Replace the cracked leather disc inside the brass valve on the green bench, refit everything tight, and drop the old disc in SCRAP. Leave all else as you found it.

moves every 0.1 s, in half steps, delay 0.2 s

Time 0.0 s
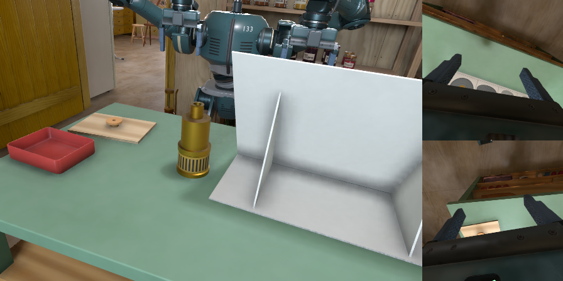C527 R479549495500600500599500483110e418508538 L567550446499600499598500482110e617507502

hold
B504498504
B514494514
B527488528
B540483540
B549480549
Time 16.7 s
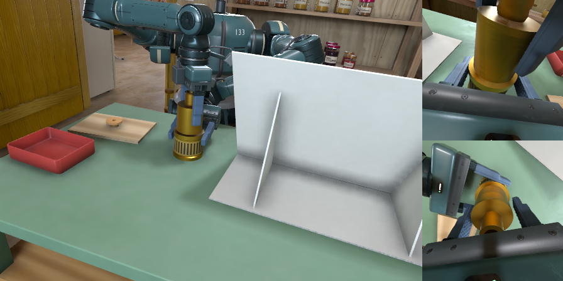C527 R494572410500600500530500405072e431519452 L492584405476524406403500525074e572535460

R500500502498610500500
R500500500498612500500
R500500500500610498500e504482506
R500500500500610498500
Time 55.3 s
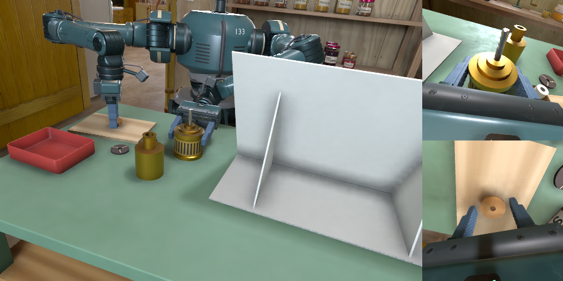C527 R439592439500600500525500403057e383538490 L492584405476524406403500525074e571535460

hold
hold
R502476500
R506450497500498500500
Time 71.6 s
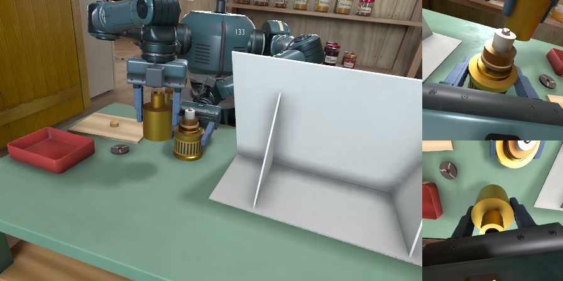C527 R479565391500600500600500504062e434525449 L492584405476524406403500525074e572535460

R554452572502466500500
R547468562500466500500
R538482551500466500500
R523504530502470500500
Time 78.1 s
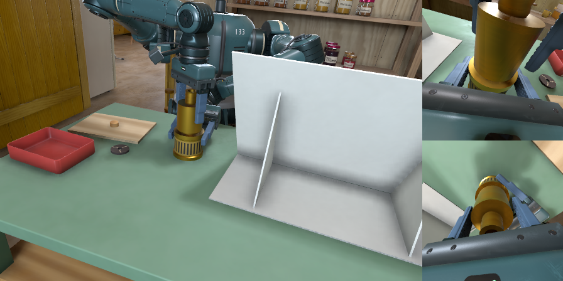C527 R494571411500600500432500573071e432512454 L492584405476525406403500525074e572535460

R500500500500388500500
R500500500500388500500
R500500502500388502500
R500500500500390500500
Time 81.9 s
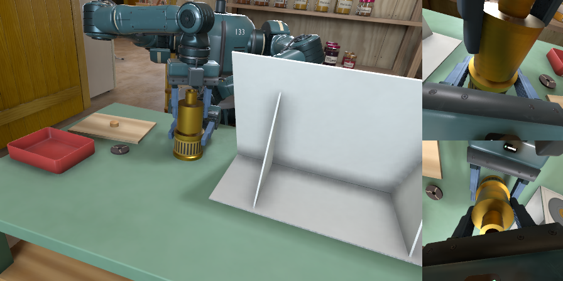C527 R494571411500600501599500514062e431526450 L492584405476525406403500525074e572535460

R500500500498612500500
R500500500498612500500
R498500500498610502500
R498500500498610502500
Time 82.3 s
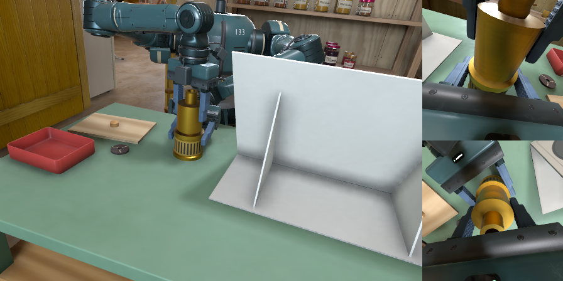C527 R494571411501600501578500438062e431524450 L492584405476525406403500525074e572535460

R498500500498610502500e502482504
R498500500498610502500
R498500500498612502500
R498500500498612502500
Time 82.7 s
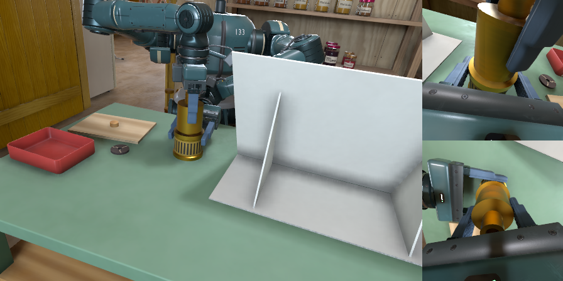C527 R494571411501600501508501400062e430521451 L492584405476525406403500525074e572535460

R500500500500610502500
R500500500500610502500e506482503
R500500500500612502500
R498502500500610502500
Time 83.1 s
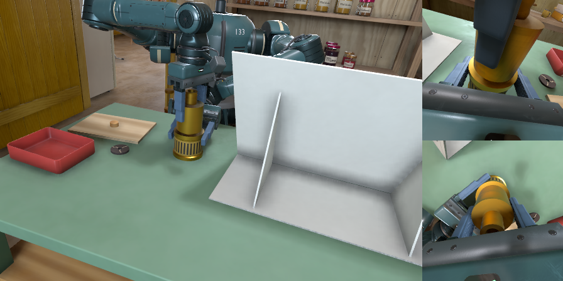C527 R494571411501600500433501426062e430519451 L492584405476525406403500525074e572535460

R498502500500612502500
R500502500500610502500
R500502500500610502500e508482505
R500502502500610502500
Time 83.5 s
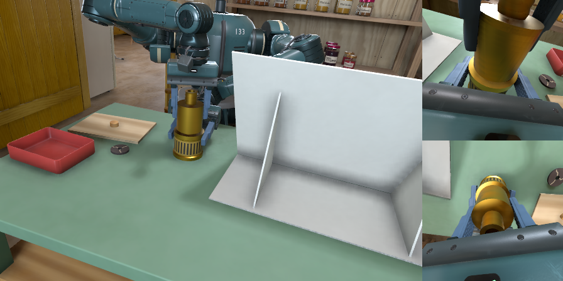C527 R494571411501600500400501500062e431516452 L492584405476525406403500525074e572535460

R500502502500610500500
R500502500502608500500
R500502500500610500500e511478507
R500502500500612500500
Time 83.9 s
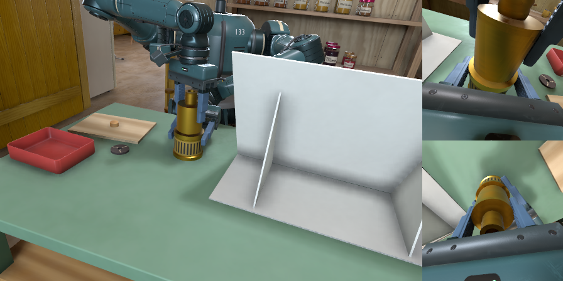C527 R494571411500600500431501572062e432513454 L492584405476525406403500525074e572535460

R500502500500606500500
R500502500500580500500
R500502500500550500510
R500502500500524500500
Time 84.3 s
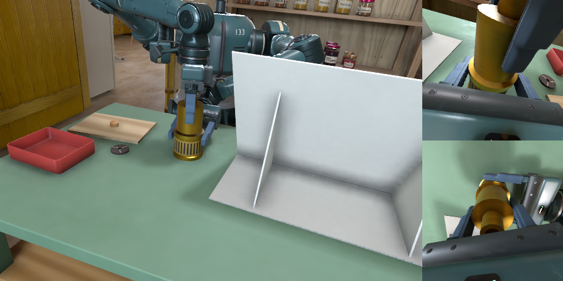C527 R494571411500600500505500600062e434508455 L492584405476525406403500525074e572535460

R500500500500508500500
hold
hold
hold
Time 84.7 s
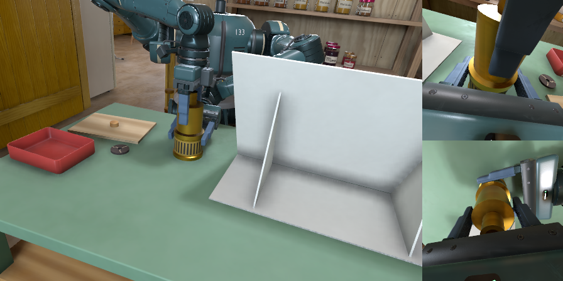C527 R494572411500600500528500596072e434507455 L492584405476525406403500525074e572535460

R502500500500454500500
R500500500500408500500
R500500500500392500500
R500500502500390500500
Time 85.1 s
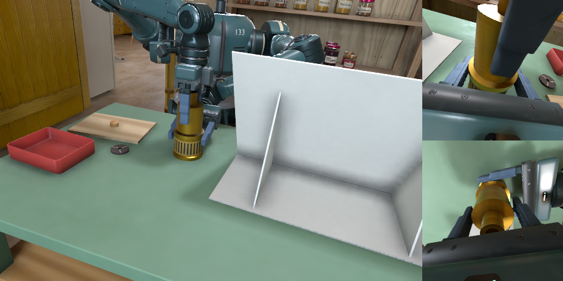C527 R494571411500600500515500599072e434508455 L492584405476525406403500525074e572535460

R500500502500390500500
R500500500502390500500
R500500500500390500500e498510496
R500500500500390500500
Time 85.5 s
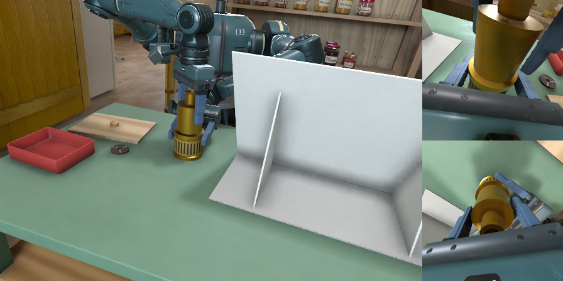C527 R494571411500600500439500579072e432512454 L492584405476525406403500525074e572535460

R500498500500390500500
R500500500500390500500
R500500502500390500500
R500500502500390500500
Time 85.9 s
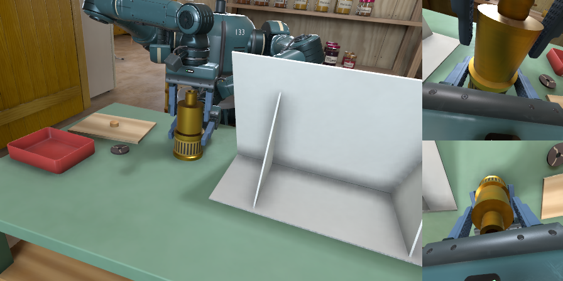C527 R494571411500600500400500509072e431515453 L492584405476525406403500525074e572535460

R500500500500388500500
R500500500500390500500
R500500500500390500500e500506498
R500500500500390500500
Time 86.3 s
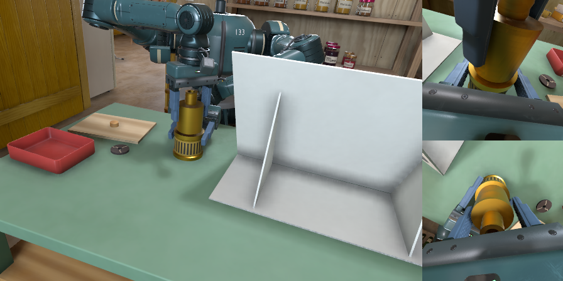C527 R494571411500600500426500433072e431519451 L492584405476525406403500525074e572535460

R500498500500390500500
R500498500500390500500
R500500500500392500500
R500500502500388502500
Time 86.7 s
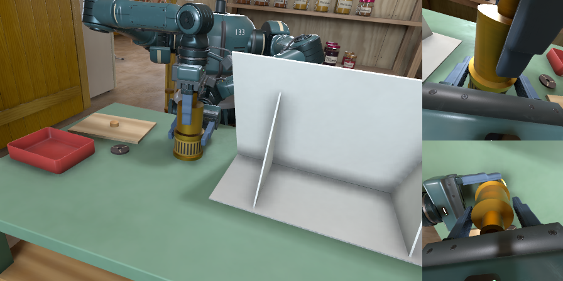C527 R494571411500600500499500400072e430521451 L492584405476525406403500525074e572535460

R500500502500390500500
R500500500500390500500e500504498
R498498500500390500500
R500498502500390500500
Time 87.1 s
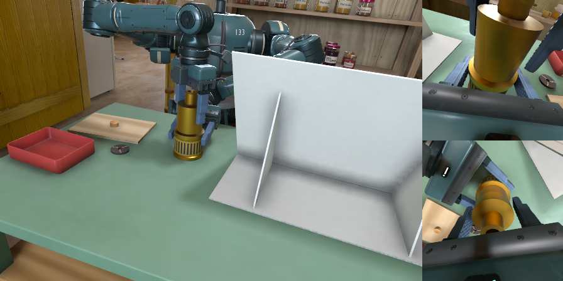C527 R494571411500600500572500431072e430524450 L492584405476525406403500525074e572535460

R500500500502388502500
R502500500500388502500
R502500500500390500500
R500500502500394500500
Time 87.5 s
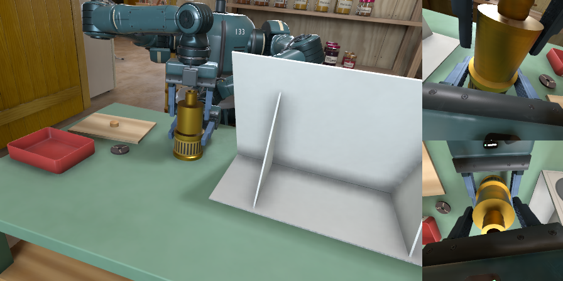C527 R494571411500600500600500505072e430526450 L492584405476525406403500525074e572535460

R498500500500420500500
R500500500500450500500
R500500500500476500500
hold
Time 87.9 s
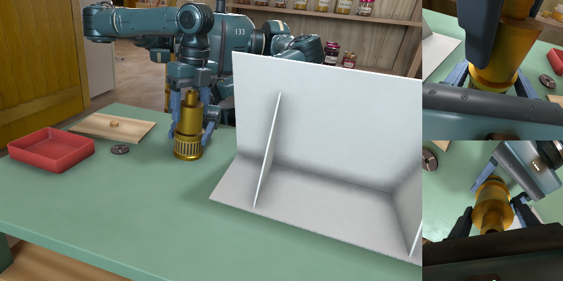C527 R494571411500600500571500570072e430528449 L492584405476525406403500525074e572535460

hold
R500500500500500500483
hold
hold
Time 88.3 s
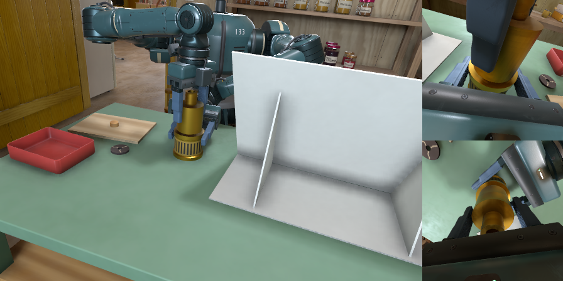C527 R494571411500600500563500578072e430528449 L492584405476525406403500525074e572535460

hold
hold
hold
R500500500500546500490e500490502
R500500500500592500500
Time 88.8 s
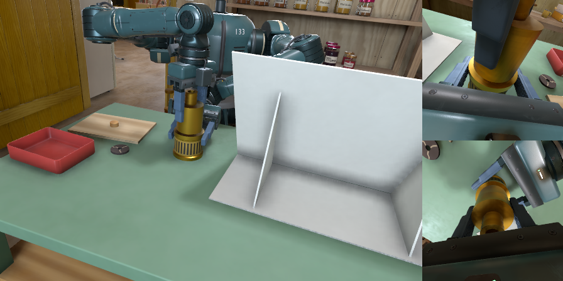C527 R494571411500600500563500578062e430528449 L492584405476525406403500525074e572535460

R500500500500610500500
R500500500500610500500
R500500500500612500500
R500500500500610500500e500486504
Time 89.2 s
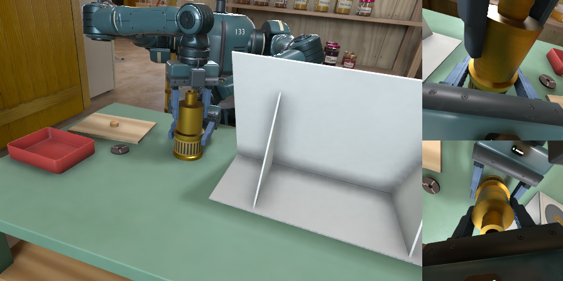C527 R494571411500600500597500525062e430526450 L492584405476525406403500525074e572535460

R500500500500610500500
R498500500500612500500
R498500500498612500500
R498500500498610500500
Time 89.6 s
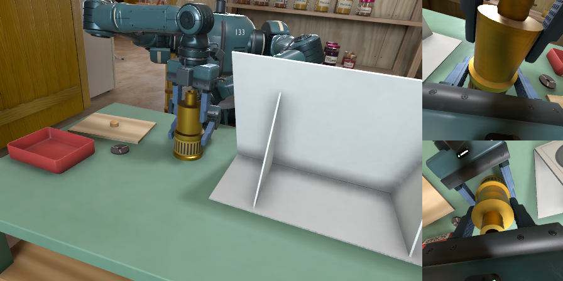C527 R494571411500600500585500447062e430524450 L492584405476525406403500525074e572535460

R498500500498610500500
R500500500498610500500e500484504
R500500500498612500500
R500500500498610500500
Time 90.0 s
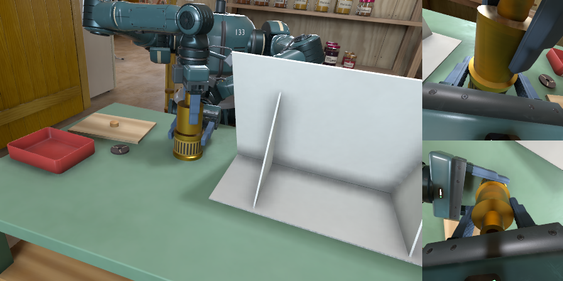C527 R494571411501600501518500402062e430523450 L492584405476525406403500525074e572535460

R498500500498610502500
R498500500498610502500
R498500500498610502500e503482506
R500500500498610502500
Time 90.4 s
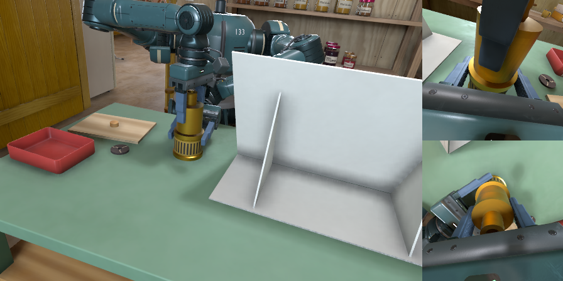C527 R494571411501600500440501420062e431520451 L492584405476525406403500525074e572535460

R500500500500610502500
R500500500500612502500
R500500502500610502500
R500500502500610502500e504480506
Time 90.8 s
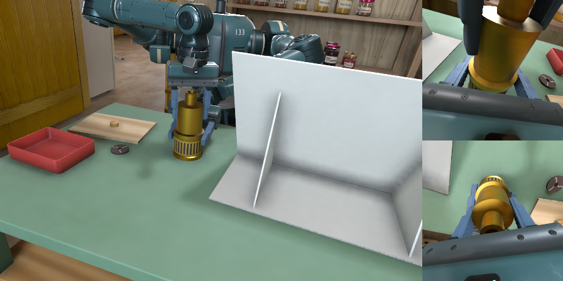C527 R494571411501600500401501489062e431517452 L492584405476525406403500525074e572535460

R500500502500610502500
R500500502500610502500
R500500500500608502500
R500500500500610500500e509480507
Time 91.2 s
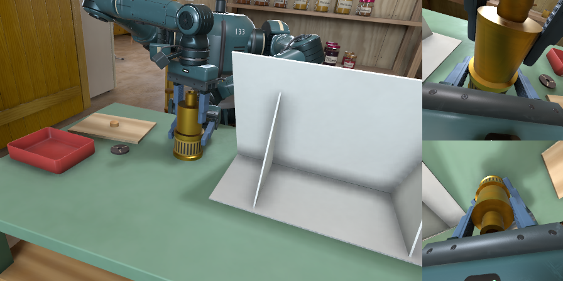C527 R494572411501600500424500565062e432514453 L492584405476525406403500525074e572535460

R500500500500610500500
R500500500500608500500
R500500500500580500500
R500500500500550500510
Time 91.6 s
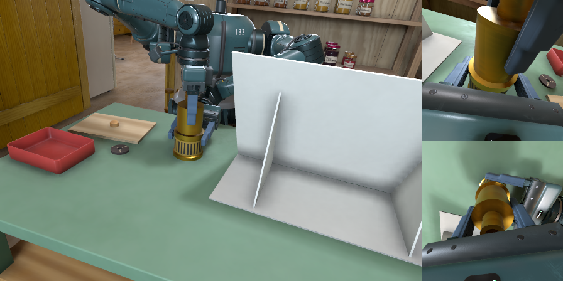C527 R494572411501600500495500600062e433510454 L492584405476525406403500525074e572535460

R500500500500524500500
hold
hold
hold
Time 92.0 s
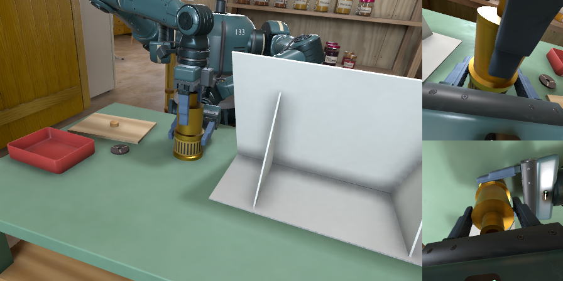C527 R494572411500600500528500596072e434508455 L492584405476525406403500525074e572535460

hold
R500500500500454500500
R500500500500408500500
R500500500500390500500
R500500502500390502500
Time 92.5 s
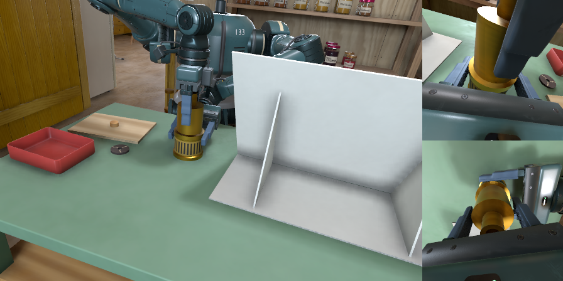C527 R494572411501600500506500600072e433509455 L492584405476525406403500525074e572535460

R500500500500390502500
R500500500500388500500e496510496
R500500500500390500500
R500500502500390500500
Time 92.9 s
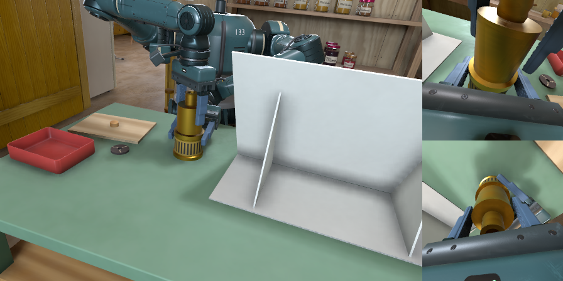C527 R494572411500600500430500572072e432513453 L492584405476525406403500525074e572535460

R500500502500390500500
R500500500500390500500
R500498500500388500500
R500498500500390500500
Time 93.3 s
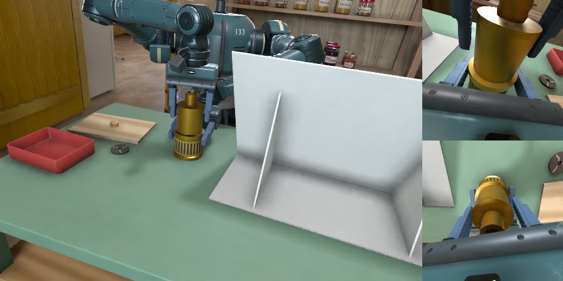C527 R494572411500600500400500498072e431516452 L492584405476525406403500525074e572535460

R500500500500388500500
R500500502500390502500
R500500500500390502500e502506498
R500498500502390500500
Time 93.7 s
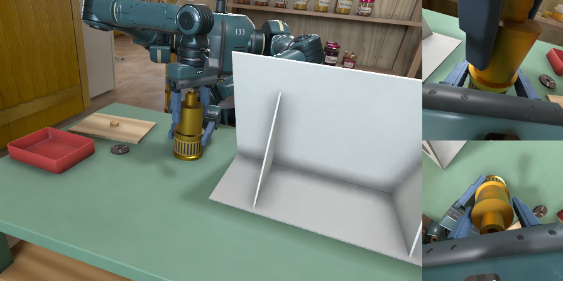C527 R494572411500600500434500425072e431520451 L492584405476525406403500525074e572535460

R500500500502388500500
R500500500500390500500
R500500502500390500500
R500500502500390500500
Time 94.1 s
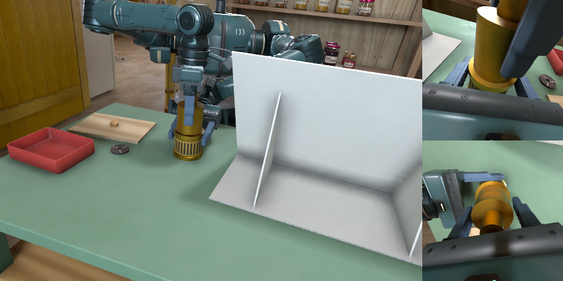C527 R494572411500600500510500401072e431522451 L492584405476525406403500525074e572535460

R500500500500388500500
R500498500500388500500e502504498
R500500500502390500500
R500500500500394500500
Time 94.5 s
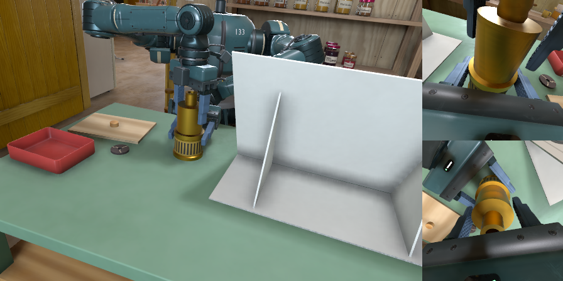C527 R494571411500600500579500439072e430525450 L492584405476525406403500525074e572535460

R500500500500420500500
R500498500500450500500
R500500502500476500500
R500500502
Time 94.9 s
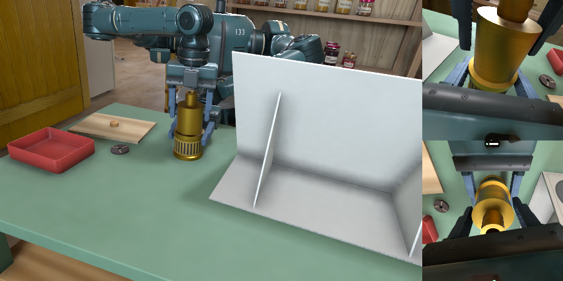C527 R494571411501600500600499502072e430526450 L492584405476525406403500525074e572535460

hold
R500498500500500500484
hold
hold
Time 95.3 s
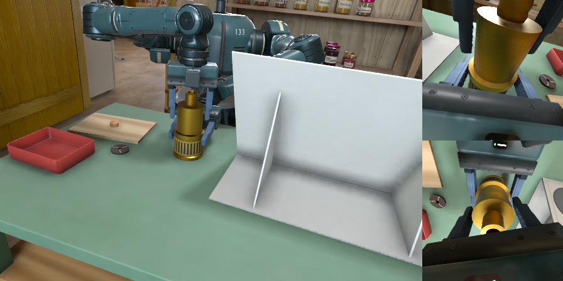C527 R494571411501600500600499509072e430526450 L492584405476525406403500525074e572535460

R500500500
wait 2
R500500500500546500490
R498500500500592500500e500488502
R498500500500608500500
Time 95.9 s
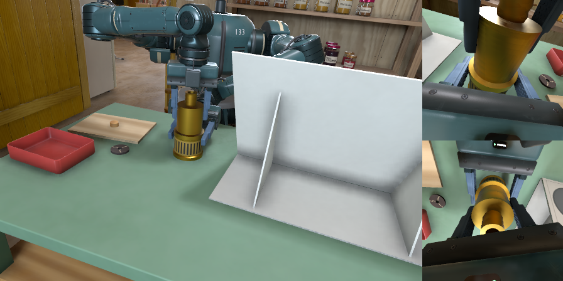C527 R494571411501600500600499509062e430526450 L492584405476525406403500525074e572535460

R498500500500608500500
R500500500500610500500
R500500500500610500500
R500500500500610500500e500486504
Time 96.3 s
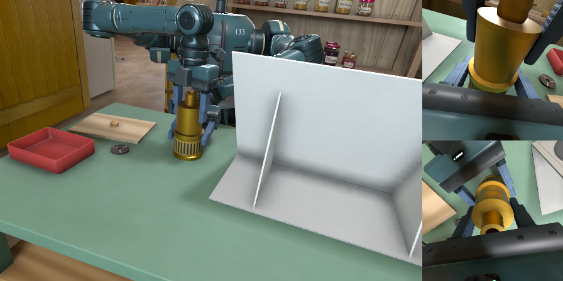C527 R494571411501600500580500440062e430524450 L492584405476525406403500525074e572535460

R498502500500610500500
R498502500500608500500
R498502500500608500500
R500502500500610500500
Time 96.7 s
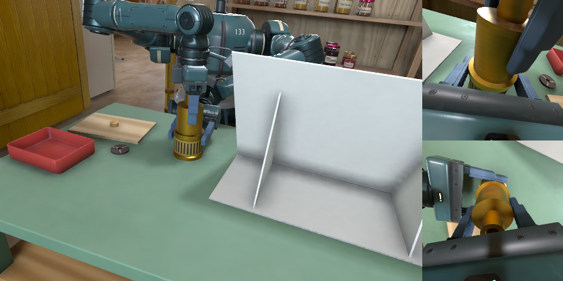C527 R494572411501600500511500401062e430522451 L492584405476525406403500525074e572535460

R500502500500608500500e502484504
R500502500500610500500
R498502500500610500500
R498502500500610500500
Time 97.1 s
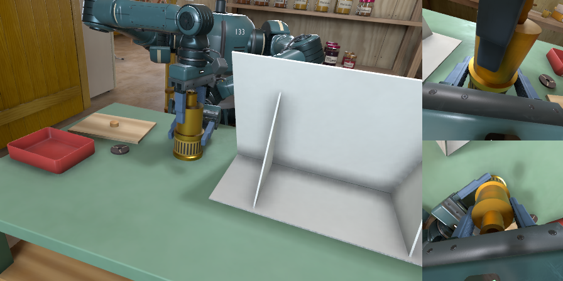C527 R494572411501600500436501423062e431520451 L492584405476525406403500525074e572535460

R498502500500608500500
R500502500500598500500
R500502500500590502500e505480508
R500502500500588502500
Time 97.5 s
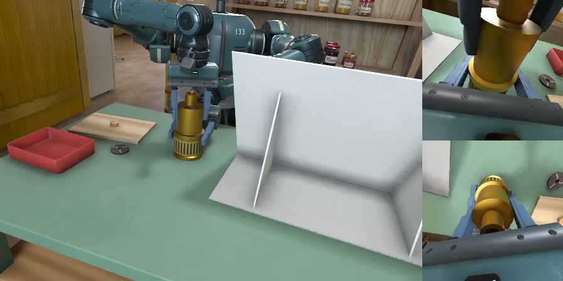C527 R494572411501600500400501493062e431517452 L492584405476525406403500525074e572535460

R500502500500584502500
R502502500500580500500
R502502498498570500500
R502502498498548500500
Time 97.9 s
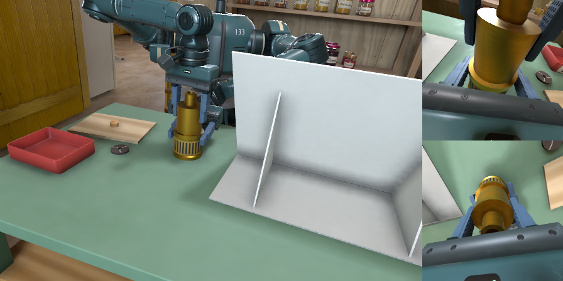C527 R494572411500600500411500546062e431514453 L491584406468525409406500533074e575534460

hold
hold
R503494494500510500500 L505492490
R507486483500502500500 L508484479
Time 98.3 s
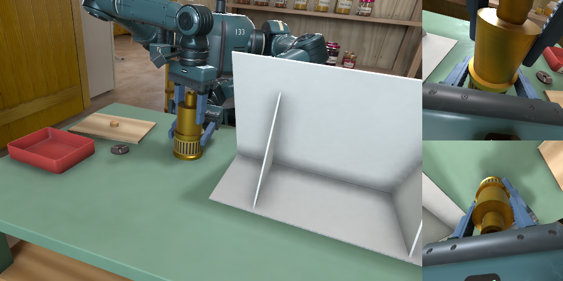C527 R494572411500600500426500567061e432513453 L491584406469525408405500532074e574534460

R509484467500498500500 L511482463
R512488457500496500500 L514484453
R514494453500498500500 L515492446
R514496453500500500500 L516494448
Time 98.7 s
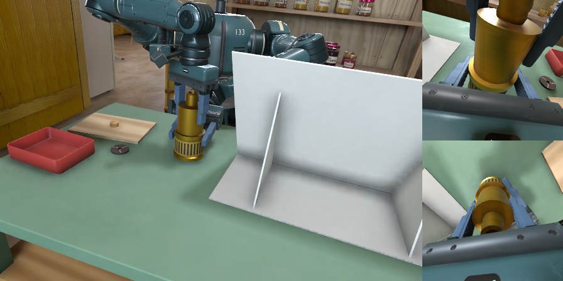C527 R495571407500600500423500564061e435514452 L492583402473525407404500528074e574534460

R511500465 L513498461
R506504481 L508502475
R503506492 L505504488
R504504496 L503502492
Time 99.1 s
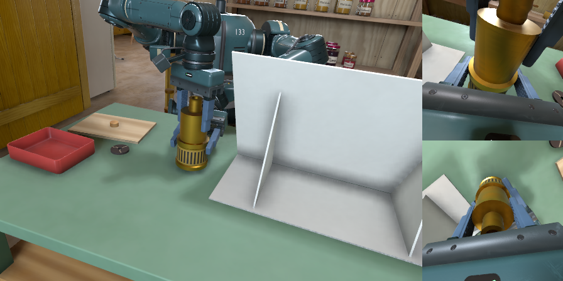C527 R497571396500600500422500563061e443517449 L495583391474525407404500526074e574535460

R502502500 L504500496
hold
hold
L500498502500500500500
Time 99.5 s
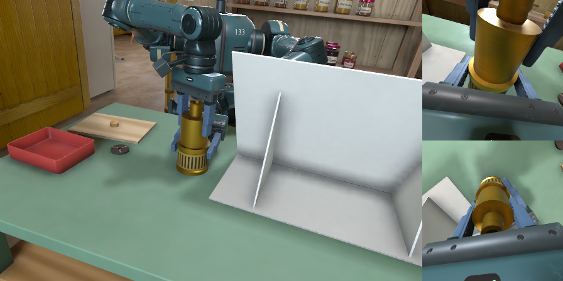C527 R498572395500600500422500563061e445518449 L495584389475525406404500526074e574536460

hold
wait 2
R500500502500500500517 L500500500500498500523
hold
hold
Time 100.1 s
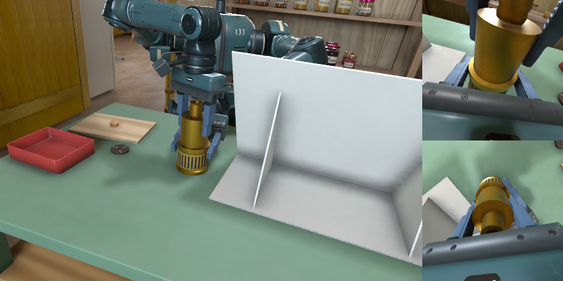C527 R498572395500600500423500563061e445518449 L495584390474525407404500527074e574536460

hold
hold
hold
R500492500 L503500508
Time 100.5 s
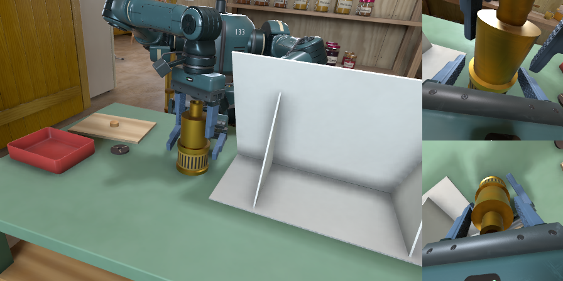C527 R498572395500600500423500563078e445518449 L496584389475524406403500526097e574536460

R500472500 L506496522500498500500
R502450500 L511488539
R500432502 L515482557
R496428500 L518474569
